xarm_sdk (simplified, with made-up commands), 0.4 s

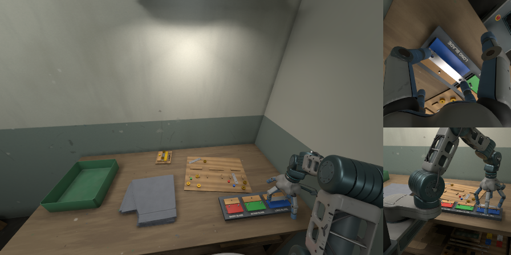R 371 -380 75, 0 1 -100, 1 100 1, 98, tips 0 -58 157, 98 0 156, 0 59 158, -97 0 156. Base. Camera 29 152 772, 85 -10 -52, -12 -99 0
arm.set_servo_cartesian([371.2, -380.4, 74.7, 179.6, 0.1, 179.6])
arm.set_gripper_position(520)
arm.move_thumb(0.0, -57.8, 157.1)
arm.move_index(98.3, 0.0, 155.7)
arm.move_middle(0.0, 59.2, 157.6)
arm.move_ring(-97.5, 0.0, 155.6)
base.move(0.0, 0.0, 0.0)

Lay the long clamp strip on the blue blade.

arm.set_servo_cartesian([371.1, -381.3, 70.0, 180.0, 0.1, 180.1])
arm.set_gripper_position(441)
arm.move_thumb(0.0, -41.9, 155.1)
arm.move_index(97.9, 0.0, 155.9)
arm.move_middle(0.0, 34.2, 153.6)
arm.move_ring(-98.1, 0.0, 155.0)
